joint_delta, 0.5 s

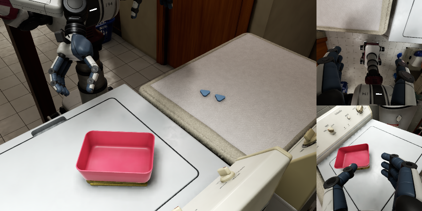R joints 144 38 48 109 74 79 20, 604 -316 1253, 62 -47 -63, -68 -72 -13, 58, tips 0 -39 145, 23 37 146, 0 37 146, -23 38 146. L joints 135 23 81 86 129 101 -26, 453 80 1319, 0 0 -100, 0 -100 0, 126, tips 0 76 145, 23 -74 147, 0 -74 147, -23 -74 147. Torso joints 267. Camera 1205 -544 1738, -55 49 -67, 66 75 1

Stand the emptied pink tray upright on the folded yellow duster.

R501499501501503502500501t500500500i500500500m500500500r500500500
